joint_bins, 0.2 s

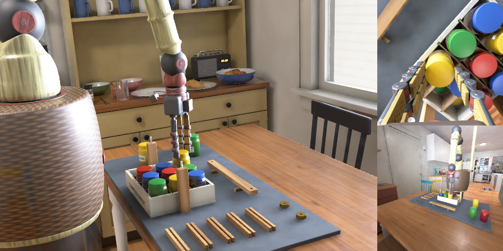R joints -21 20 53 93 0 13 55, 443 161 145, 0 0 -100, -56 -83 0, 48. Torso joints 405. Camera 224 -1235 608, 17 95 -26, 98 -20 -7

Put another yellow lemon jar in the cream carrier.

128 135 130 123 128 124 128 86 128
